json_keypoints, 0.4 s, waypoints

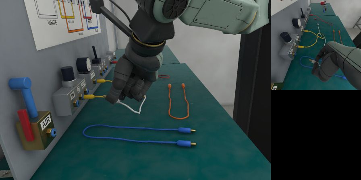R 485 -192 100, 45 -31 -83, -83 -48 -27, 0, tips 22 44 128, 25 67 131, 8 54 76, -13 52 67. Base. Camera 721 157 280, -62 -71 -34, -73 68 -8
{"arm": {"points": [430.5, -154.1, 199.9, 493.2, -187.0, 102.4, 476.6, -196.6, 97.0], "thumb": [22.4, 44.3, 128.2], "index": [24.6, 66.9, 130.7], "middle": [8.2, 54.3, 76.0], "ring": [-13.3, 51.7, 67.2]}, "base": [0.0, 0.0, 0.000]}

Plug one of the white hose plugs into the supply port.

{"arm": {"points": [517.4, -145.7, 194.0, 582.8, -153.1, 93.1, 568.7, -165.9, 86.9], "thumb": [25.3, 59.7, 119.8], "index": [28.6, 50.1, 120.5], "middle": [8.2, 53.5, 76.5], "ring": [-13.3, 51.7, 67.1]}, "base": [0.1, 0.0, 0.001]}
